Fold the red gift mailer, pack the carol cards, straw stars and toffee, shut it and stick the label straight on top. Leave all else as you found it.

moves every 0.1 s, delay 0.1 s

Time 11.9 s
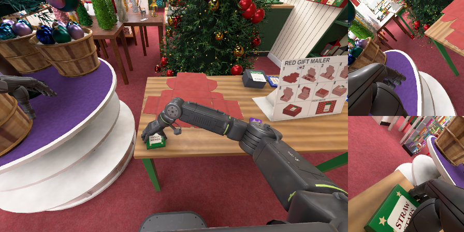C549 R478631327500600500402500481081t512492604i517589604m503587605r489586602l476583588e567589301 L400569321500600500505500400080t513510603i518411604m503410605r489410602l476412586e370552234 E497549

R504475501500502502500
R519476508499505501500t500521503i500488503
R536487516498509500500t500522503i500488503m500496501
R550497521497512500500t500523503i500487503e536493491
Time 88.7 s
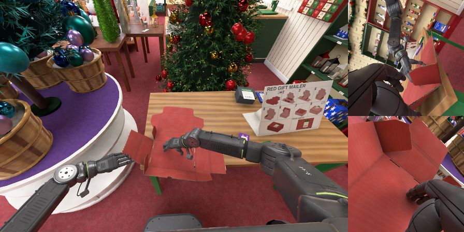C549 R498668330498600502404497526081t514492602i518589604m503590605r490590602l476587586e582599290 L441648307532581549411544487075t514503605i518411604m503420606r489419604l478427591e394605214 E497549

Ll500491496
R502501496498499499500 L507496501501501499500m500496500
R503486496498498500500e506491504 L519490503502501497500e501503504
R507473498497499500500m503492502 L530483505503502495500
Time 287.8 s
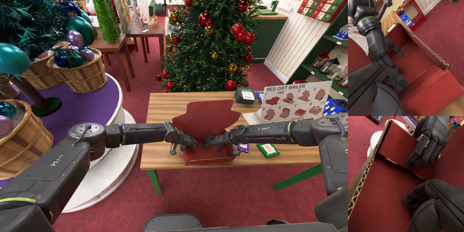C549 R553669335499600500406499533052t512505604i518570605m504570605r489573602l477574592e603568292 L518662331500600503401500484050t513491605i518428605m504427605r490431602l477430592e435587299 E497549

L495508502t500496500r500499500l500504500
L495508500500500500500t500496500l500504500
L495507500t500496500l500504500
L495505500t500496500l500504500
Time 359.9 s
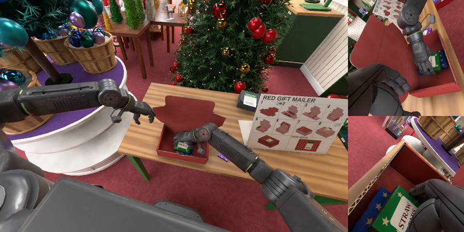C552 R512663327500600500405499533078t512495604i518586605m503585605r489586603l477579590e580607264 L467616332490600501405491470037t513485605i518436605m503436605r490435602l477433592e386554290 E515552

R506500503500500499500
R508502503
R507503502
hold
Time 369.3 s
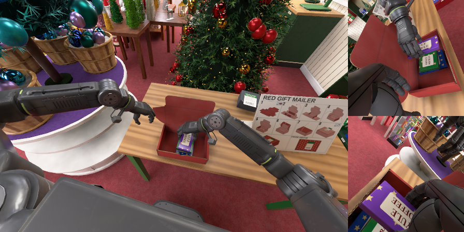C552 R515639325495600501403495526050t513509605i517572605m504572605r490572602l477568591e589601265 L467616332490600501405491470037t513485605i518436605m503436605r490435602l477433592e386554290 E515552

Rt501531493i500483498m500490499r500495500
R500506501500500498500i499482498
R500519506499499496500t501532492
R500531510499499495500
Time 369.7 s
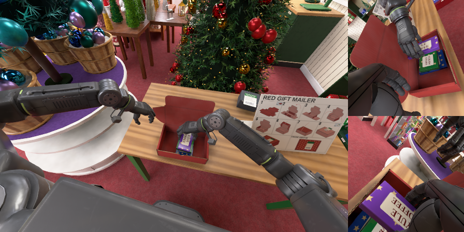C552 R515640325495600501403495525050t513509605i518572606m503572605r490572602l477568591e589601265 L467616332490600501405491470037t513485605i518436605m503436605r490435602l477433592e386554290 E515552

R500537511499499496500
R499536508t501531493i500483498
R500530504
R501522500
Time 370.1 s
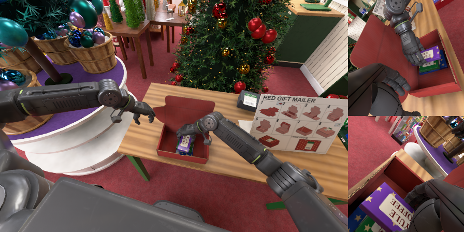C552 R515652329500600499403500524050t513509605i517572605m503572606r490571602l477568591e583603267 L467616332490600501405491470037t513485605i518436605m503436605r490435602l477433592e386554290 E515552

R501515498t501529493i500484498m500491498
R501510498
hold
Rt501528494i500485499m500492499
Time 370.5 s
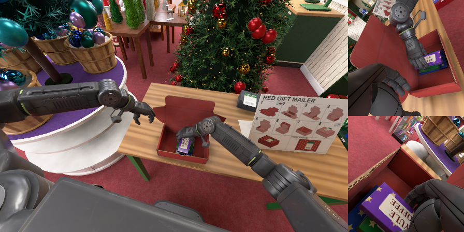C552 R515658330500600500403500524050t513509604i517571605m503571605r490571602l477568591e581605267 L467616333490600501405491470037t513485605i518436605m503436605r490435602l477433592e386555291 E515552

R501504499m500493499
Rt501527495i500486499
hold
Lt504499500i500497500m500499500
Lt524488499i501483499m500489502r500496501
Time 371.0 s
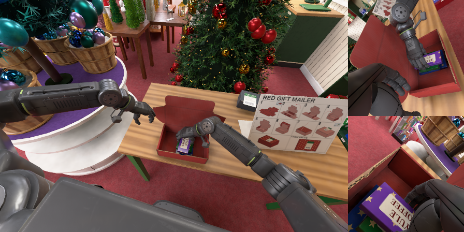C552 R515658330500600500403500524050t513508604i517572605m503571605r490571602l477568591e581605267 L467616333490600501405491470037t514485605i518435605m503436605r490435602l477433592e386555291 E515552

Lt541469489i502465493m500467500r499483501l497493498
Lt539452474i504453480m500451491r498466496l494481494
Lt517445463i504463478m501452480r496454484l492472487
Lt494456468i502481485m501470481r497463481l493473483
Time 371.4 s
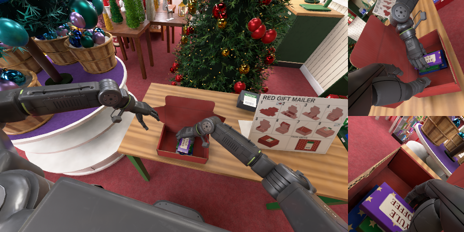C552 R515658330500600500403500524050t513508604i517572605m503571605r490571602l477568591e581605267 L467616333490600501405491470043t559448588i521392593m503393603r488409601l473420589e386555291 E515552

Lt487475481i501493493r498480485l496486489
Lt491490494i500499499m500497497
Lt497502504i501506506m500516512r500506505l500501501
Lt494510512i502515513m500564516r502545518l501516510
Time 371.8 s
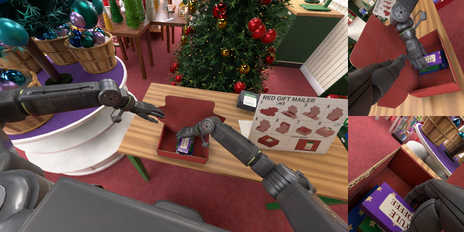C552 R515658330500600500403500524050t513508604i517572605m503571605r490571602l477568591e581605267 L467616333490600501405491470023t549415565i523382585m504377591r485382585l467401576e386555291 E515552

Lt487515514i502520515m501589484r505581498l509552507
Lt479515510m501569453r506574462l514565479
Lt485511506i501509505m501529455r505540451l510545462
Lt492505501i500508504l506515466
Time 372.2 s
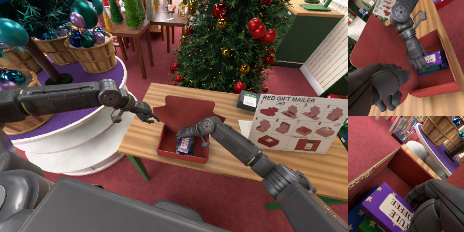C552 R515658330500600500403500524050t513508604i517572605m503571605r490571602l477568591e581605267 L467616333490600501405491470000t532430579i524401599m505467567r492467571l477464571e386555291 E515552

Lt498502500m500500494l502501487
Lt500501500m500499496r500499495l501499496
Rt503533492i501483498m500491499 L495506507499500499500t500501500l501499497
R501506499t503534491i500482498r500495499 L485517520498499498500
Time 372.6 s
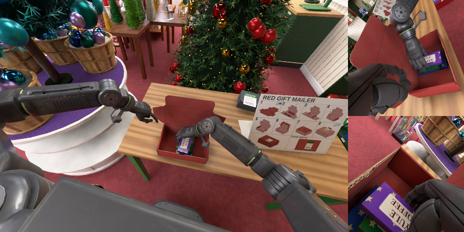C552 R515658330500600500403500524050t513509604i517571605m503571605r490571602l477568591e581605267 L467616333491600501405491470000t528434579i524408602m505466554r492468550l482468547e386555291 E515552

Ri500482498 L476528533497497497500r500500499l500500499
Rt502534492 L471534540497496496500
Rt502533492i500483498 L473536543498496495500
Rt502531493m500492500 L477535546500495495500
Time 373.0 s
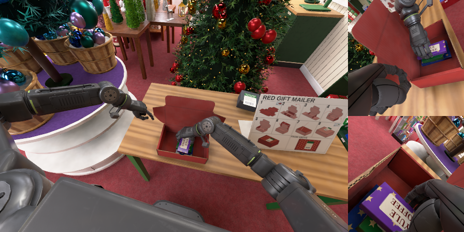C552 R515658330500600501403500524050t513509604i517571605m503571605r490571602l477568591e580605267 L458627346495600496406494467000t528434579i524408602m505466554r492468549l481468546e388558293 E515552

Rt502529494i500485499 L488532543501496494500
Rt502528495i500486499m500493500r500496500 L501527537500497493500
Rt501526495i500487499m500494499 L516521527499499491500
Rt501525495 L528516516498501490500
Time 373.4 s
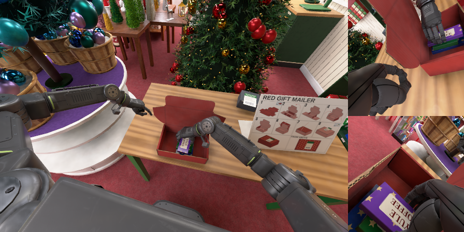C552 R515658330500600500403500524050t513508604i517571605m503571605r490571602l477568591e581605267 L457637359504600495407502464000t528434579i524408602m505466554r492468549l481468546e395564299 E515552

Ri500488499 L529510507498501491500
Rt501529494i500485499m500493499 L520505501499501494500
Rt502534492i500483498m500491499
Rt502535491i500482498r500495500 L503500499
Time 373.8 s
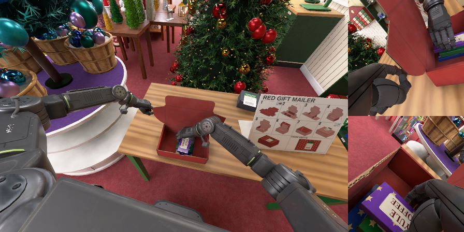C552 R515658330500600500403500524050t513508604i517571605m503571605r490571602l477568591e580605267 L465640360512599493407509465000t528434579i524408602m505466554r492468549l481468546e399568302 E515552

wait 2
Rt502533492
Rt502531493i500484498m501492499
Rt501529494i500485499r500496500 L502499500
Rt501528495i500486499m500493500
Rt501527495
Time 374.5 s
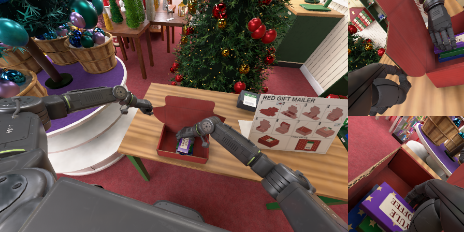C552 R515658330500600500403500524050t513508604i517571605m503571605r490571602l477568591e580605267 L465640361512599493407509465000t528434579i524408602m505466554r492468549l481468546e399569302 E515552

Rt501526495i500487499
hold
Rt501527495i500486499
Rt501529494i500485499 L500500498500500499500
L499504490499502496500
L498507480498504493500
L499509472498503492500e489505488
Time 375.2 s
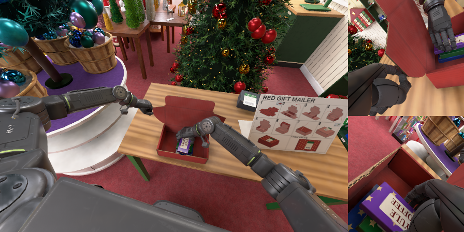C552 R515658330500600500403500524050t513509604i517572605m503572605r490571602l477568591e580605267 L465640359515599492407511466000t527434579i524408602m505466554r492468549l481468546e398570301 E515552

L502509469499502492500
L507507469500500494500
L512507469502500494500
L519505473503498494500t501501501
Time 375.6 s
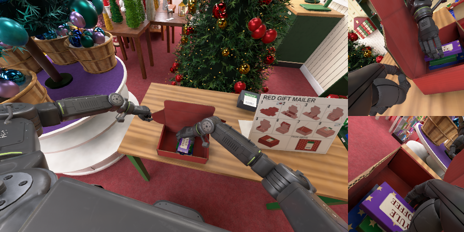C552 R515658330500600500403500524050t513509604i517572605m503571605r490571602l477568591e581604267 L466643349523597492407519468000t527434579i523408602m505466554r492468549l481468546e393570296 E515552

L526505477504497494500i502499499
L531504485505496494500
L533503493506494493500i503497499
L531502501507493493500i504497499
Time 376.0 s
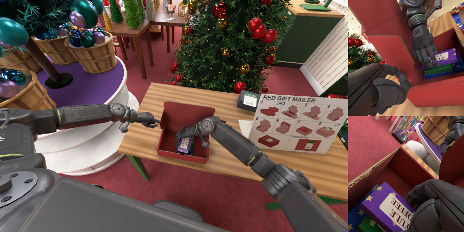C552 R515658330500600500403500524050t513509604i517572605m503572605r490571602l477568591e581605267 L474644343530595498411528465000t528435579i522411603m505466554r492468549l481468546e393573294 E515552

L528501506507491494500i504496498
L523500509507491495500i504495498
L519499512506491496500
L515500515506492497500i501494498
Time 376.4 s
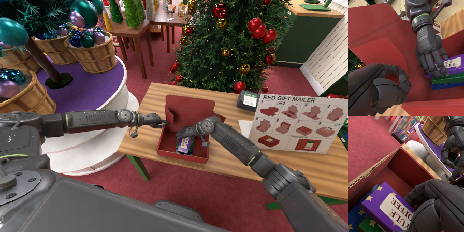C552 R515658330500600500403500524050t513509604i517572605m503572605r490571602l477568591e581605267 L483645345537593508417537459000t528435579i526410603m505466554r492468549l481468546e396577296 E515552

L512500516505493498500
L507500512503495499500i500495498
L504500506
Rm501492499 Li499495498
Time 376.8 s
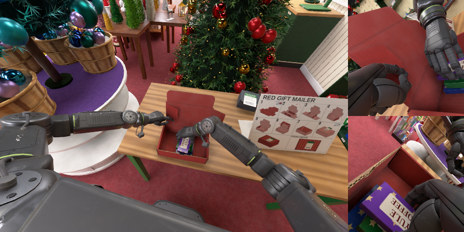C552 R515658330500600500403500524050t513509604i517572605m503572605r490571602l477568591e581605267 L487645350538591515421541454000t528435579i527409602m505466554r492468549l481468546e398578297 E515552

hold
hold
Li498494498
hold
Li497494498
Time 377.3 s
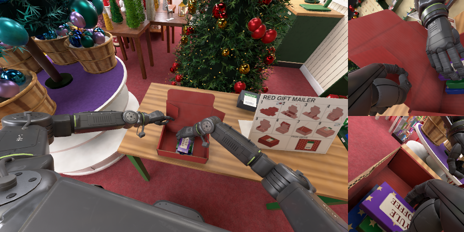C552 R515658330500600501403500524050t513509604i517572605m503572605r490571602l477568591e581605267 L487645350538591516421541454000t528435579i527408602m505466554r492468549l481468546e398578298 E515552

Li497495498
Li496495498
Li496495498
Li495495498
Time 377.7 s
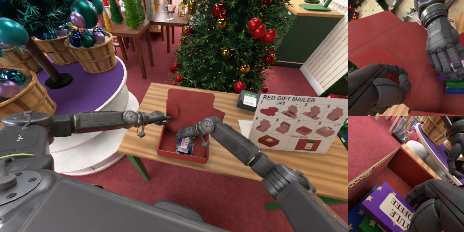C552 R515658330500600501403500524050t513509604i517572605m503572605r490571602l477568591e581605267 L487645350538591516421541454000t528435579i526408602m505466554r492468549l481468546e398578298 E515552

hold
L500500499
L498500491i496496498
L495500480499500499500i496496498
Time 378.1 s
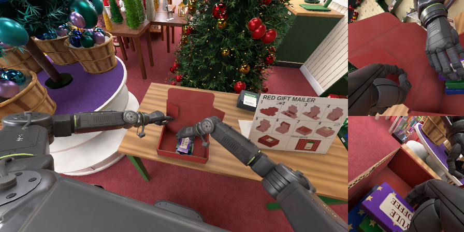C552 R515658330500600500403500524050t513509604i517572605m503572605r490571602l477568591e580605267 L487645349538591516421541455000t528435579i524407602m505466554r492468549l481468546e398578297 E515552

L491499471498500499500
L488499466497501500500
L485499465497502501500i499498499
L483499467497503502500i499499500
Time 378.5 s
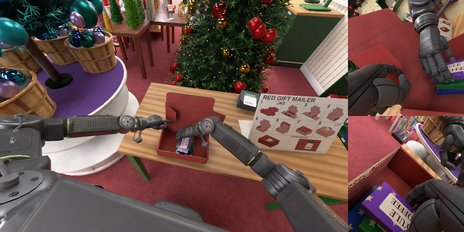C552 R515658330500600500403500524050t513509604i517572605m504572605r490571602l477568591e581605267 L484645340539591514421541454000t528435579i521404600m505466554r492468549l481468546e392576292 E515552

L487499476i500499500
Li503504502
Li504505502
hold
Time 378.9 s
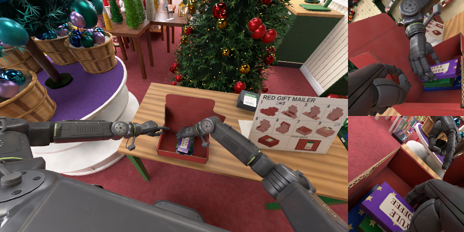C552 R515658330500600500403500524050t513509604i517572605m504572605r490571602l477568591e581605267 L479645333538592511419539455000t528435579i522405601m505466554r492468549l481468546e389574289 E515552

L501500499499500500500
hold
hold
R501502498t500522497i500488500m500494499r500497500
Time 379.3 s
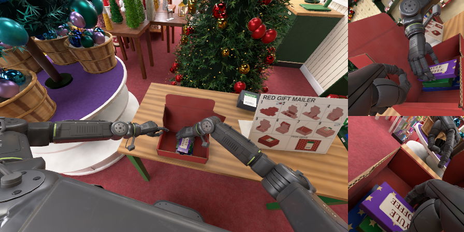C552 R515658330500600500403500524050t513509604i517572605m504572605r490571602l477568591e580605267 L479645332538592511419538455000t528435579i524407602m505466554r492468549l481468546e389574289 E515552

R502499498t500508500i500496500m500498500r500499500
Rt500499500i500501500m500501500r500501500
R502497498t500499500i500501500m500501500r500501500l500502500
R503484497t500499500i500502500m500502500r500502500l500503500e507492503
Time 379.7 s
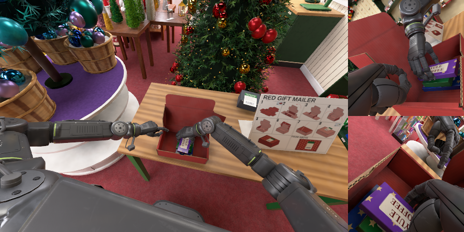C552 R515657329500600500403500524054t513507604i517574605m503573605r490572602l477568591e581604266 L479645332538592510419538455000t528435579i524407602m505466554r492468549l481468546e389573288 E515552

R506469496499499501500t500498500i500502500m500502500r500503500l500503500
R515459494498499502500t500494500i500505500m500505500r500506500l500506500
R528459491496499503500t500489500i500510500m500510500r500510500l500512497
R543468492496500501500t500492500i500507500m500507500r500507500
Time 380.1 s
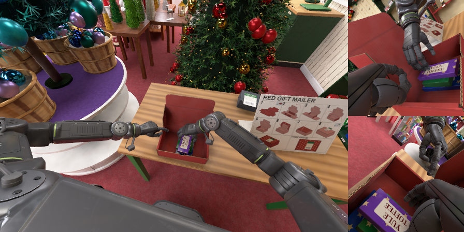C552 R519646328498600498403499524066t513500604i517580605m503579606r490579602l476577591e588600266 L479645332538592510419538455000t528435579i524407602m505466554r492468549l481468546e389574288 E515552

R555479493496502499500i500502500m500503500r500503500
R562485493497503498500
R565487492497503497500 L502500497
R564487491497503497500t500501500e535478481 L511505489500502499500
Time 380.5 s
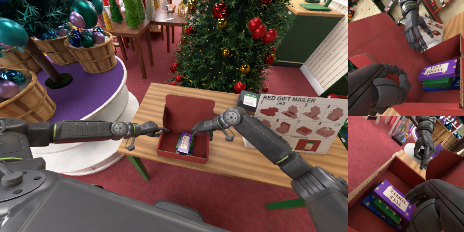C552 R536640326499600495403501526073t513496604i517582605m503582606r490582602l477582589e596597262 L479645332538592510419538455000t528435579i524407602m505466554r492468549l481468546e389574288 E515552

R564486490497503497500e535473482 L523510479499504498500
R564485488497504496500e533473480 L533516474498505497500
R560485488498504496500e529475480 L538518475498504497500
R542490490e519482486 L541519480499504496500e524529511
